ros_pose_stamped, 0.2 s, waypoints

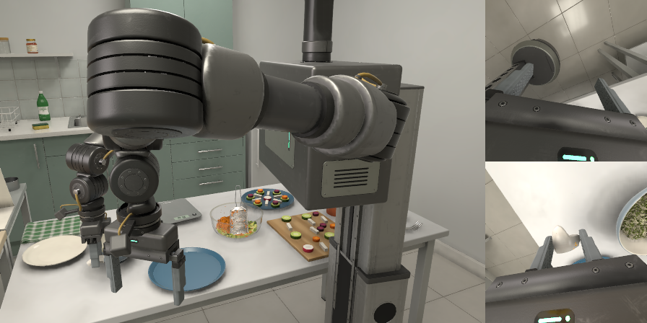R 592 -196 110, 2 4 -100, 1 -100 -4, 45. L 432 216 272, 0 0 -100, 87 -49 0, 110. Base. Camera 385 783 665, -20 -94 -29, -98 21 -1
right_pose: {position: {x: 0.5920, y: -0.1965, z: 0.1104}, orientation: {x: -1.000, y: -0.007, z: -0.009, w: 0.022}}
right_gripper: {position: 0.0453}
left_pose: {position: {x: 0.4323, y: 0.2157, z: 0.2723}, orientation: {x: -0.862, y: -0.506, z: -0.001, w: 0.000}}
left_gripper: {position: 0.1100}
base: {forward: 0.0000, left: 0.0000, turn_left: 0.000}

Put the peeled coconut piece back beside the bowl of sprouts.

right_pose: {position: {x: 0.5913, y: -0.2062, z: 0.0955}, orientation: {x: -1.000, y: 0.016, z: 0.001, w: 0.002}}
right_gripper: {position: 0.0358}
left_gripper: {position: 0.1097}
